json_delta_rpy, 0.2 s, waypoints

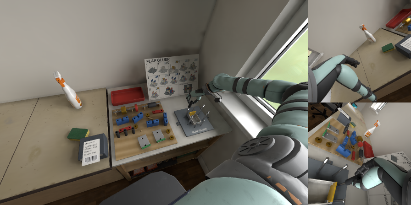R 419 -486 844, 2 -1 -100, 65 76 1, 11, tips 13 27 104, 18 50 105, 3 51 105. L 338 395 1030, -1 0 -100, -100 0 1, 81, tips 13 10 103, 18 -89 104, 3 -90 105. Base. Head -27 44. Camera 118 -38 1386, 56 -33 -76, -46 -89 5

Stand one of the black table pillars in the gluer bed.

{"right": {"position": {"x": -0.5, "y": 0.3, "z": -4.7}, "grip": 0.00, "thumb": {"thumb_x": 1.1, "thumb_y": 7.4, "thumb_z": -2.0}, "index": {"index_x": -0.2, "index_y": -4.7, "index_z": -1.7}, "middle": {"middle_x": -0.3, "middle_y": -2.7, "middle_z": -1.6}}, "left": {"position": {"x": -0.1, "y": 0.0, "z": 0.0}}, "base": {"forward": 0.1, "left": 0.0, "turn_left": 0.0}}
